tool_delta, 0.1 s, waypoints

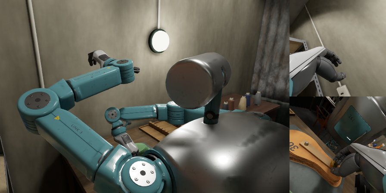R -57 538 732, 0 100 -2, 65 -1 -76, 19, tips 15 29 125, 24 64 126, 7 62 126. L -203 143 845, -48 55 69, 50 81 -30, 31, tips 15 -24 125, 24 -70 125, 6 -70 125. Base. Camera 614, 0 30 95, 100 0 0

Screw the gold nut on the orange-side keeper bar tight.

R501499501502501545498t500499500i499499499m500492500 L500500500501499499501t500500500i500500500m500500500 B500500499
